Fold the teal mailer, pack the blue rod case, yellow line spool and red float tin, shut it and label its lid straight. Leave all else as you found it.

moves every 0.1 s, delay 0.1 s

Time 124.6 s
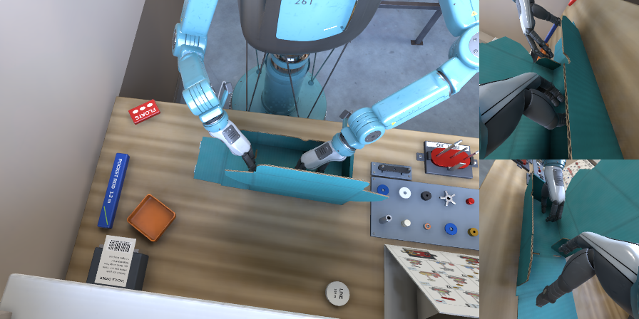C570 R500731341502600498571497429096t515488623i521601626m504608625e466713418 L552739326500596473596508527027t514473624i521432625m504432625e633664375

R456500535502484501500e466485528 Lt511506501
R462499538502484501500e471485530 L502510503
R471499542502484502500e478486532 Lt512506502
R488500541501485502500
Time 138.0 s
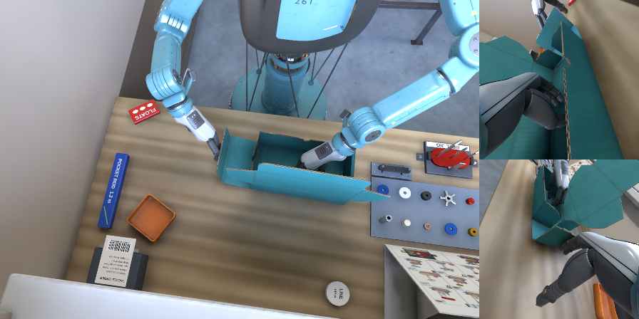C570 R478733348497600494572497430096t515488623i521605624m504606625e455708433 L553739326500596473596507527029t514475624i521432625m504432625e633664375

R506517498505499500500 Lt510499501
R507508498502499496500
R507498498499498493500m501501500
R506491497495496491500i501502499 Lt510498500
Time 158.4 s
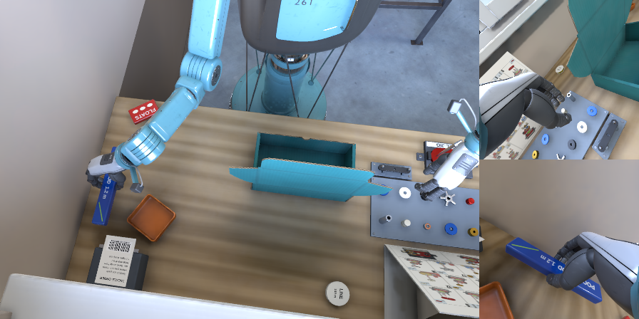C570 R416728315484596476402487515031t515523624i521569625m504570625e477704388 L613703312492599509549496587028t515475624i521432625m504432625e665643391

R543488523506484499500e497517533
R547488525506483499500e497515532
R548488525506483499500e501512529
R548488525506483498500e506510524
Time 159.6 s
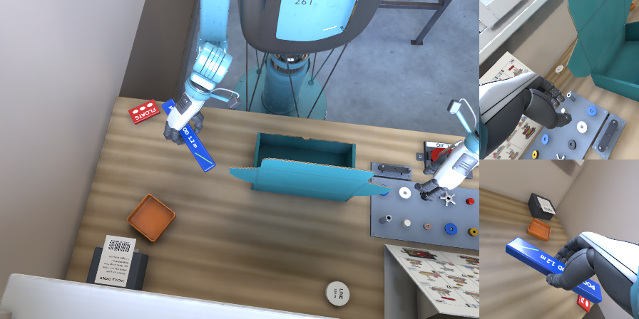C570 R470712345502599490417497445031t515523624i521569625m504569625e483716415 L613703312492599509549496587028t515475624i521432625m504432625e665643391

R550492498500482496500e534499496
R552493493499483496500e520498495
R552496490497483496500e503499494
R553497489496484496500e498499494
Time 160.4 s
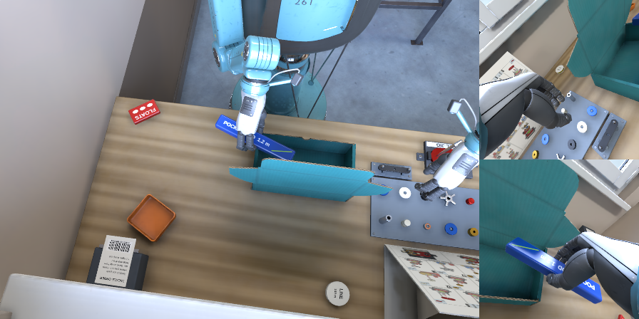C570 R513707340516598488453497412031t515523624i521569625m504569625e496716411 L613703312492599509549496587028t515475624i521432625m504432625e665643391

R553499487490485498500e502498496
R553500487489486499500e489497488
R549502488488486500500e479495482
R541505490488487501500e477494482
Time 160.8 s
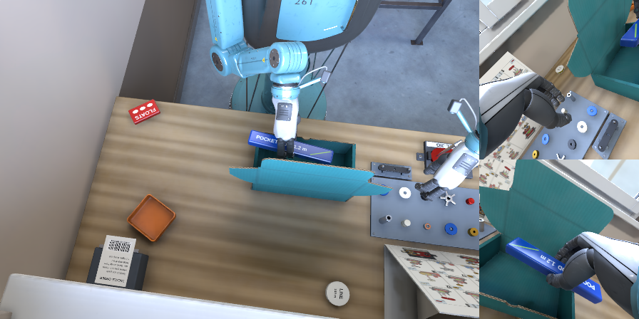C570 R538707334521595478475483405031t515523624i521569625m504569625e496715408 L613703312492599509549496587028t515475624i521432625m504432625e665643391

R526512494491491501500e476496488
R512518497495495500500e477498494
R503514499e484499499
hold
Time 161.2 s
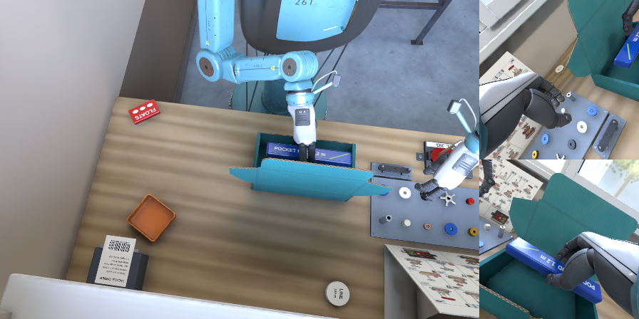C570 R548712332522593470486473405031t515523624i521569625m504569625e487713402 L613703312492599509549496587028t515475624i521432625m504432625e665643391

hold
hold
hold
R498515492e491499498
R498530486e487499500
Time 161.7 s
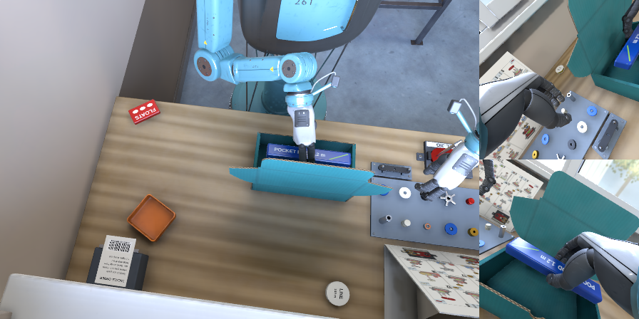C570 R548713332523593470486473405031t515523624i521569625m504569625e485713402 L613703312492599509549496587028t515475624i521432625m504432625e665643391

R497539485e488500504
R498539488 L500500500
R499535492
R500530495
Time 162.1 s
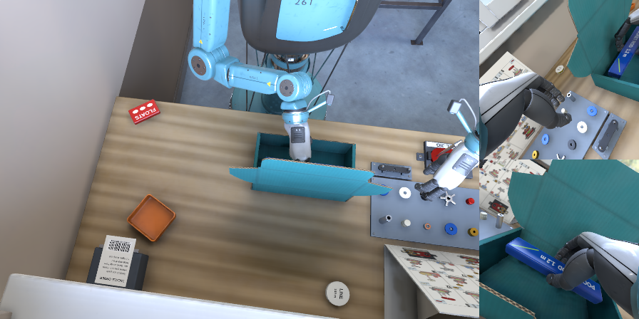C570 R547725327523593470486473405031t515523624i521569625m504569625e481713403 L613703312492599509549496587028t515475624i521432625m504432625e665643391

R500522498
R500515500
R500507500
hold
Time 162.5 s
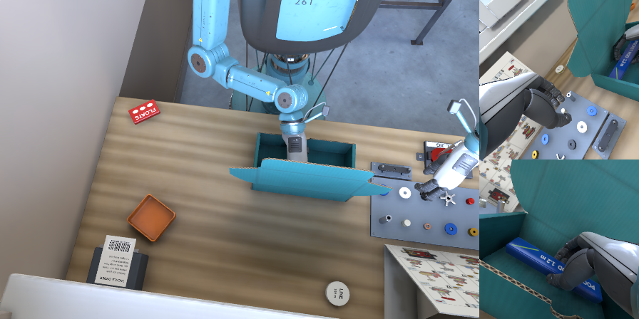C570 R547737325523593470486473405031t515523624i521569625m504569625e481713406 L613703312492599509549496587028t515475624i521432625m504432625e665643391

R500501500
hold
hold
R500500501t500509498i500494499m500497499 L491503499500494496500t500506500i500494500m500494500
R500496503t500499500i500499500m500499500 L484505497499489493500t500511500i500489500m500489500
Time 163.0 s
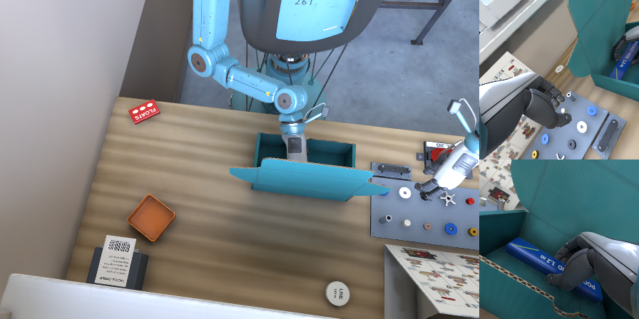C570 R547738325523593470486473405031t515523624i521569625m504569625e481714406 L613703312493599509548496588029t515475625i521432625m504431625e665643391

R500480504i500501500m500501500 L486503497498492494500t500516500i500484500m500484500
R500462505t500499500i500502500m500502500e501497490 Lt500517500i500483500m500483500
R501449507501500499500t500499500i500503500m500503500e503495485 Lt500514500i500486500m500487500
R496449511504500499500t500498500i500503500m500503500e504494484 Lm500492500
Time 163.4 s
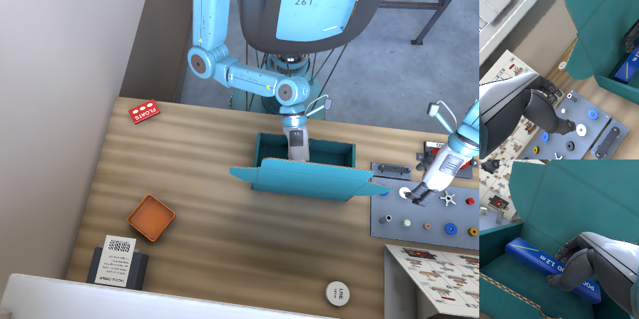C570 R547730326523593470485473405035t515521624i521571625m504571625e481713405 L609704311498600507540494592061t515491625i521415626m504415625e662640388

R480460514509499498500t500497500i500504500m500504500 Li500497500
R462475516513499497500t500497500
R451490517515500498500i500502500m500502500
R447498516514501500500i500501500m500501500
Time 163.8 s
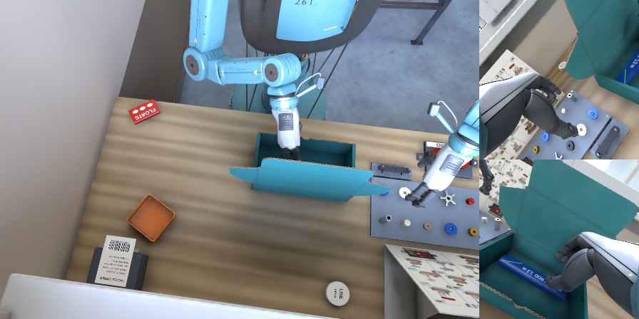C570 R537712333527595483486486402042t515518624i521575625m504575625e478711401 L609704312498600507540494592077t515499625i521407625m504407625e662640388

R445501513513501502500i500501500m500501500
R444502511512502503500
R444502508511503505500
R445502504509504507500e467486505
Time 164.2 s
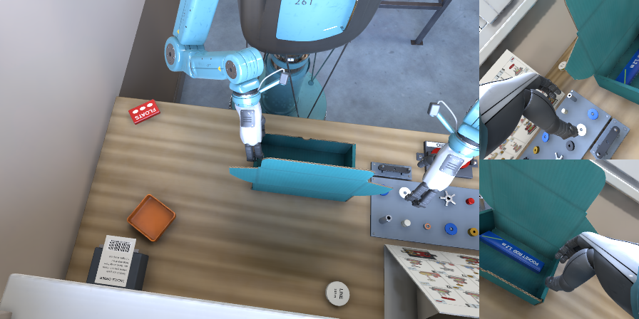C570 R517713339525597498484502401044t515517624i521576625m504576625e465708405 L609704312498600507540494592077t515499625i521407625m504407625e662640388

R445505500508505508500
R446509496507506510500
R447513493507506511500
R448515490506507512500
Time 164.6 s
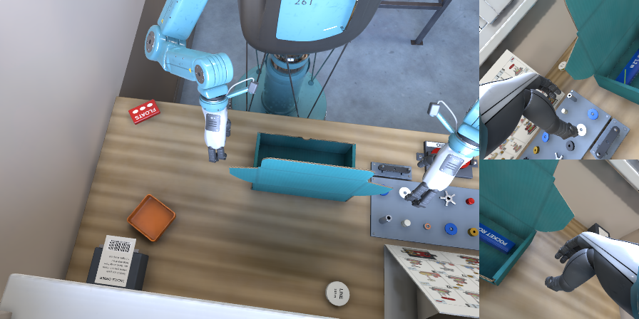C570 R490716339512599509476512404044t515517624i521576625m504576625e452703407 L609704312498600507540494592077t515499625i521407625m504407625e662640388

R449517489505508512500
R454516489505508512500
R472510493503505508500
R490503497
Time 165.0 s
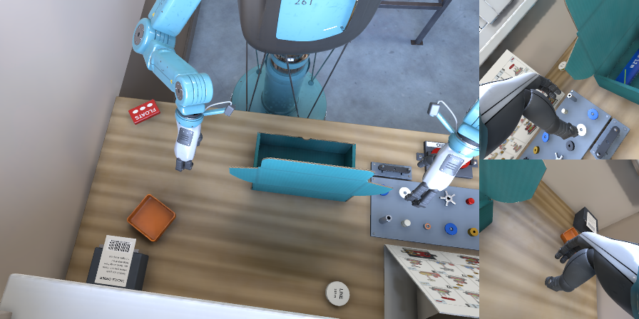C570 R470722335498599517463515408044t515517624i521576625m504577625e445698408 L609704312498600507540494592077t515499625i521407625m504407625e662640388

hold
R500500500
hold
B502502496
B508508486
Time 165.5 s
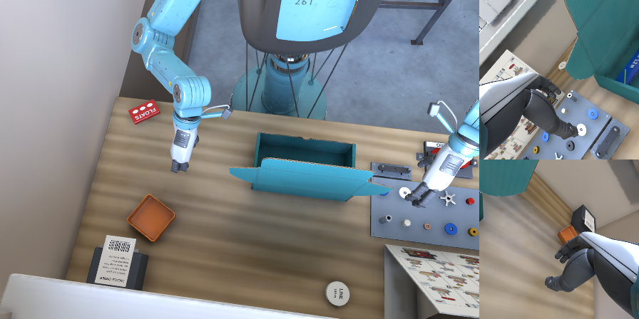C570 R469722335497599517463514408044t515517624i521576625m504577625e444698408 L609704312498600507540494592077t515499625i521407625m504407625e662640388

B516516471
L501501499 B525524455
B532531443
B537535435
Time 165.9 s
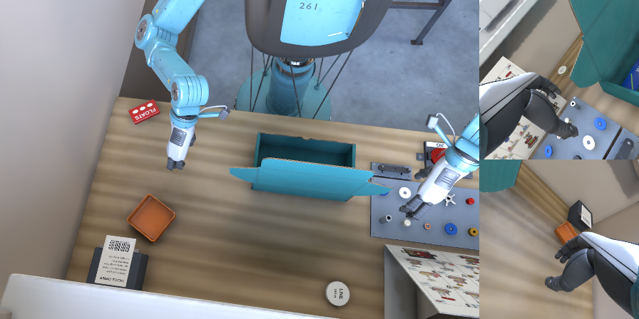C570 R467722336498599517457514411044t515517624i521576625m504577625e448698411 L605704304499600507545494589077t515499625i521407625m504407625e663640373

B539537430
B540537429
B538535433
B534532440
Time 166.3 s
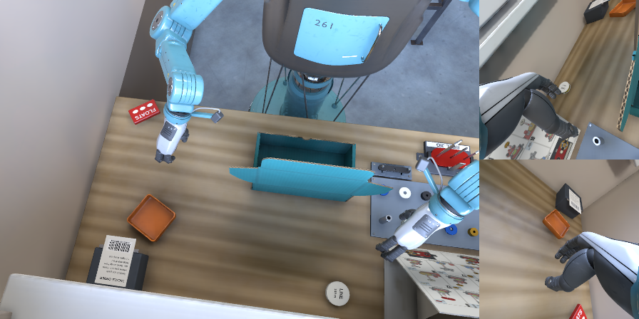C570 R460722340501599517438514423044t515517624i521576625m504577625e458698417 L588704278500600507564494576077t515499625i521407625m504407625e660640336

B528527449
B521520462
R500500501 B512512477
hold
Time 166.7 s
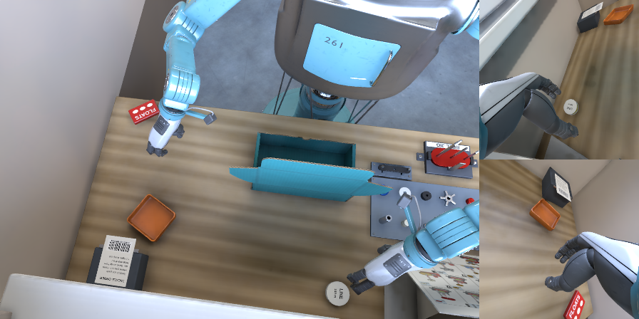C570 R456722344504599516427514433044t515517624i521576625m504577625e466698421 L573705262502600507575494565077t515499625i521407625m504407625e653640308

hold
hold
hold
hold
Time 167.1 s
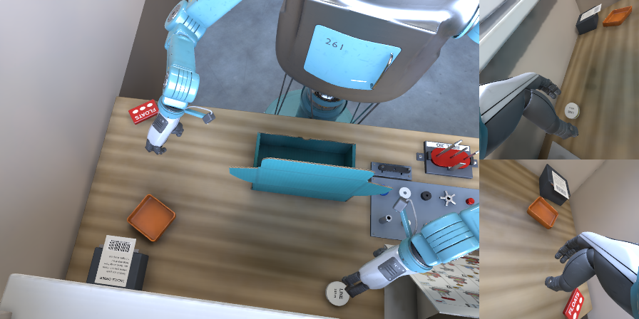C570 R456722345504599516426514434044t515517624i521576625m504577625e466698421 L571704262502600507576494564077t515499625i521407625m504407625e652640306

hold
L496515490496495498500
L491531479493491496500
L488539474492489495500
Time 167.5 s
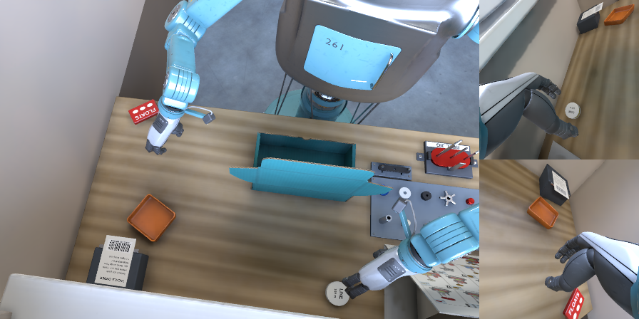C570 R456722345504599516426514434044t515517624i521576625m504577625e466698421 L571705261502600506576495565077t515499625i521407625m504407625e651641306

L489540475491489495500
L491541480492490496500
L494542487493492497500e474522500
L497535493
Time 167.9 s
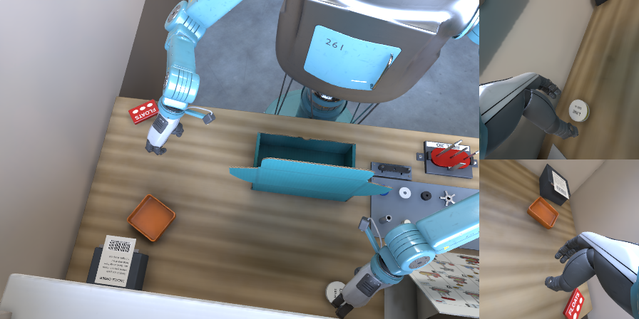C570 R456722345504599516426514434044t515517624i521576625m504577625e467698421 L567723250509599495563498577077t515499625i521407625m504407625e638650304

L498524498
L499512500499500500500
L500504500
hold
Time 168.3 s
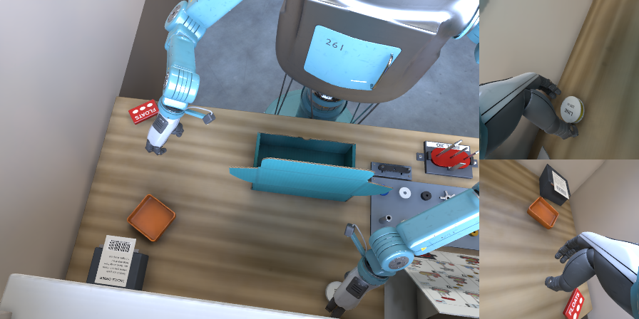C570 R456722345504599516426514434044t515517624i521576625m504577625e467698421 L566734248511599492561500580077t515499625i521407625m504407625e633655305

hold
L499503502
L498507503
L498514503
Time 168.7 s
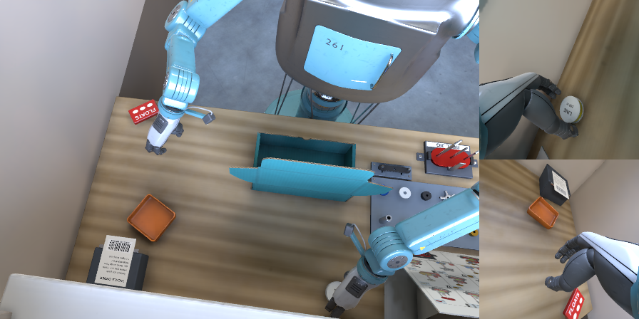C570 R456722345504599516426514434044t515517624i521576625m504577625e466698421 L566735248511599491561500580077t515499625i521407625m504407625e633656305

L499518501
L500513500
hold
hold
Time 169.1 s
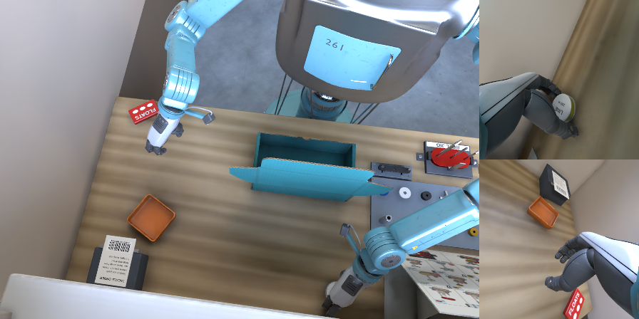C570 R456723345504599516426514434044t515517624i521576625m504577625e466698421 L565740249511599492561500580077t515499625i521407625m504407625e631659305

hold
Lt500498500i500502500m500503500
Lt500493500i500508500m500508500
Lt500489500i500512500m500512500
Lt500489500i500511500m500512500
Lt500490500i500510500m500507500
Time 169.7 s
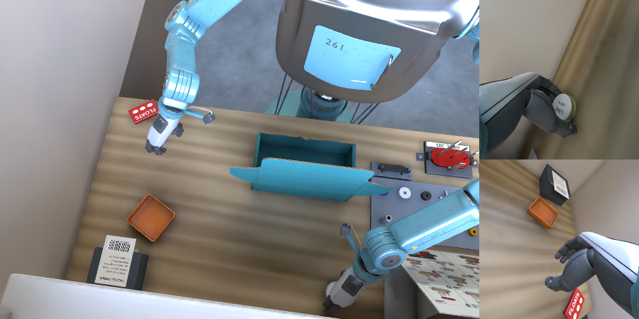C570 R456722345504599516426514434044t515517624i521576625m504577625e467698421 L565740249511599491561500580067t515495625i521412626m504413625e631659305

Lt500497500i500505500m500505500
Lt500499500i500501500m500501500
Lt500491499i499505499m500503499
Lt501483498i499510499m500505499
Lt501482498i499511499
Lt501480497i500513498m500508498
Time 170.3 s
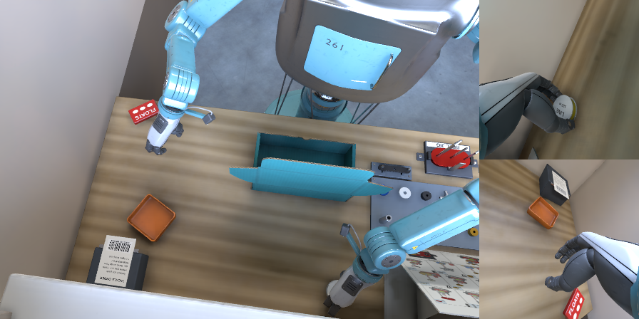C570 R456722345504599516426514434044t515517624i521576625m504577625e467698421 L565740249511599491561500580052t515488625i521421625m504421625e631659305

L500496500m500509498
L500489500
L500475500
L500467500e508478496
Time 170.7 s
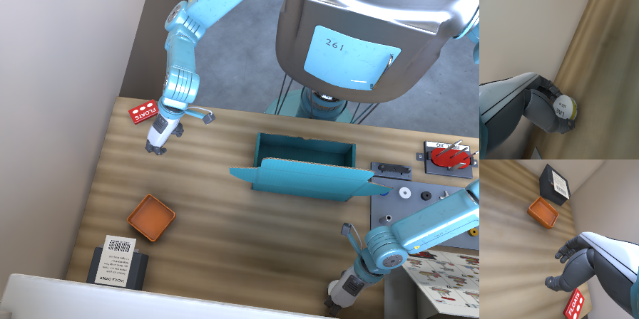C570 R456722345504599516426514434044t515517624i521576625m504577625e467698421 L565738249511599491561500580051t515487625i521422625m504422625e632658305

L500475500
hold
hold
hold
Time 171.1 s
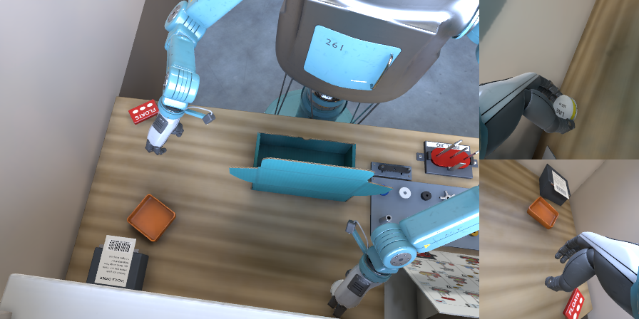C570 R456723345504599516426514434044t515517624i521576625m504577625e466698421 L566729249511599491561500580051t515487625i521422625m504422625e634652304

L507483512501507499500
L514466525502513499500
L519457531502516499500
L520457533503516499500
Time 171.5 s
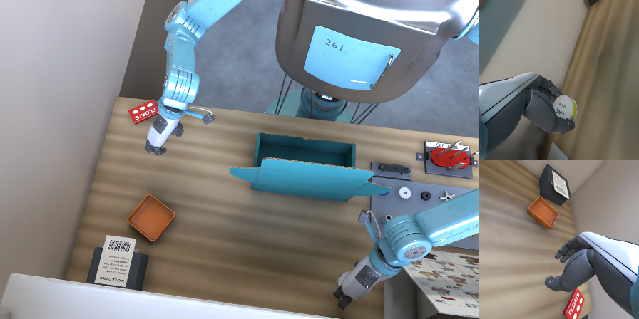C570 R456723344504599516426514434044t515517624i521576625m504577625e466698421 L568722253511599491567499574051t515487625i521422625m504422625e641648304

L520457533503516499500e538471510
L520456533503516498500
L520456533503516498500
L520456533503516499500
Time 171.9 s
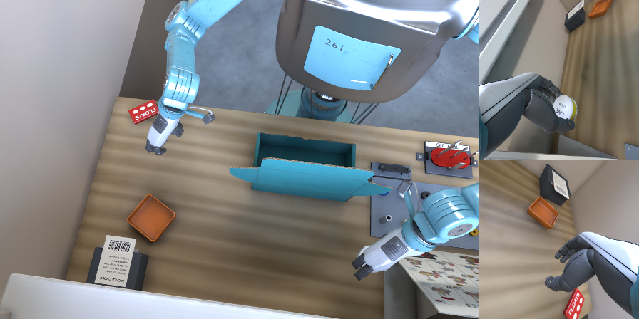C570 R456722345504599516426514434044t515517624i521576625m504577625e466698421 L577702269511599492584495554051t515487625i521422625m504422625e657636308

L520457533503516499500
L520456533502516498500
Re500499500 L519456533502515498500e524485518
L519456533503516498500e523486518
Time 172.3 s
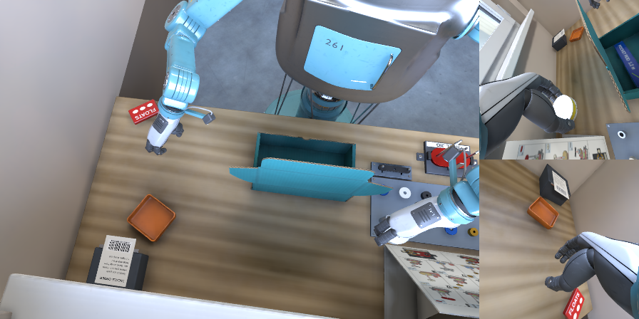C570 R456722345504599516426514434044t515517624i521576625m504577625e466698421 L584686280511599492593493537051t515487625i521422625m504422625e670630315

L519457533503517498500
L518461530503516498500
L512475519502510499500
hold
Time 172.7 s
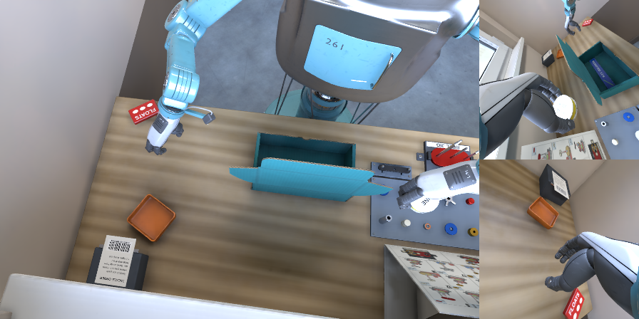C570 R456722345504599516426514434044t515517624i521576625m504577625e467697421 L593667295511599492599490513051t515487625i521422625m504422625e678626322

L500499501501501500500
hold
hold
B497497503
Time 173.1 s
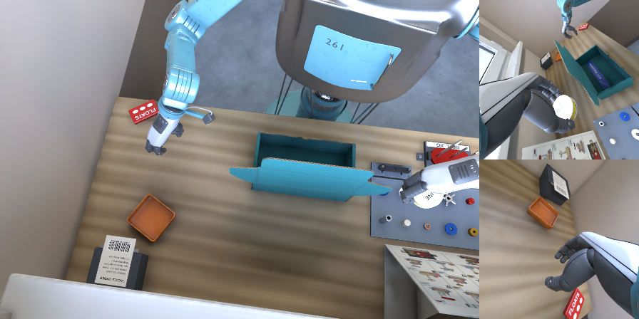C570 R456723345504599516426514434044t515517624i521576625m504577625e467697421 L593666296511599493599490511051t515487625i521422625m504422625e679625323

B488490511
L500499501 B476480522
B466471531
B460466537
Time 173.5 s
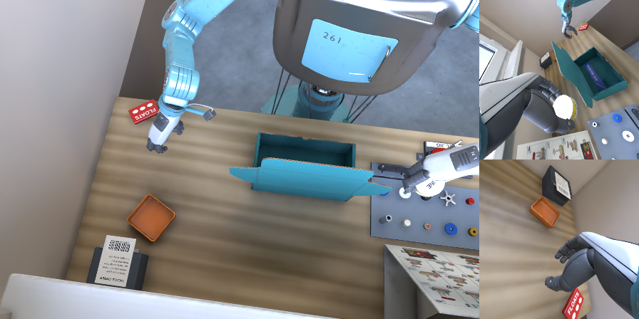C570 R456723347503599517429514431044t515517624i521576625m504577625e464697423 L596667304511599494598490515051t515487625i521422625m504422625e680625332

B459465538
B462467535
B469473529
B479483519
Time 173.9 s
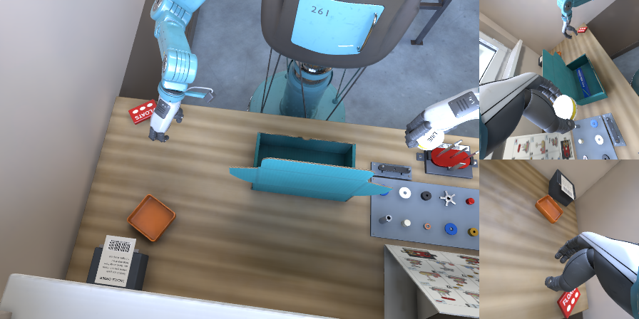C570 R456722354502599517436514424044t515517624i521576625m504577625e456697431 L599666326512599494596490525051t515487625i521422625m504422625e680625364

B492493508
hold
hold
hold
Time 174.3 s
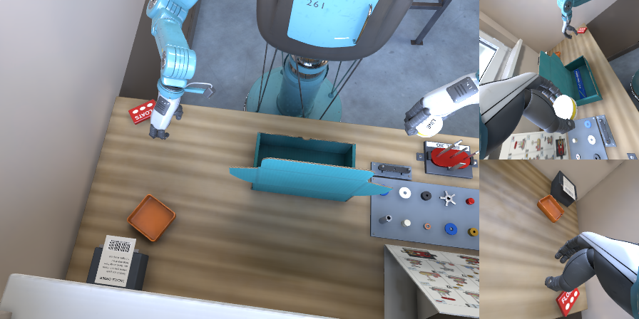C570 R456723356501599517439514422044t515517624i521576625m504577625e453697434 L600666332512599495595490528051t515487625i521422625m504422625e679625375

hold
hold
hold
hold
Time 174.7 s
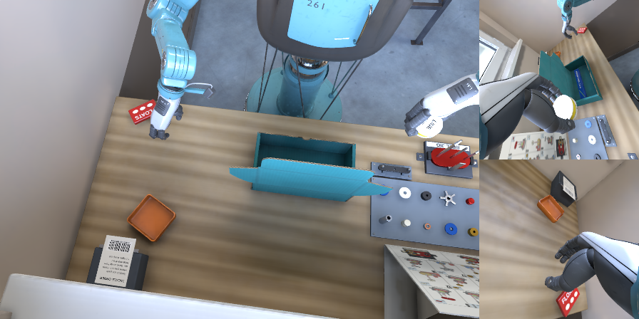C570 R456722356501599517439514422044t515517624i521576625m504577625e453697433 L600666332512599495595490528051t515487625i521422625m504422625e679625374

hold
R487501511497506501500t500494500i500506500m500506500 L485516502499505501500
R473502522495512502500t500488500i500511500m500511500 L470532504498510502500
R465502529494516502500t500484500i500516500m500515500 L462540506498512503500
